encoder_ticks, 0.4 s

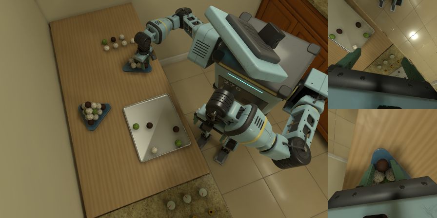R joints -44 48 67 124 74 -97 78, 168 -577 37, -1 0 -100, 99 12 -1, 44. L joints 122 7 -67 85 101 -115 83, 431 -3 325, 0 0 -100, 0 100 0, 110. Torso joints 460. Base. Camera 813 77 1151, -37 -29 -88, -62 79 -1
1544,2592,2806,3457,2884,947,2931,44,3434,2129,1288,3019,3197,736,2994,110,460,0,0,2048

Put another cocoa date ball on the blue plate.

1562,2644,2845,3492,2935,890,2981,44,3433,2129,1287,3018,3196,737,2993,110,460,0,0,2048
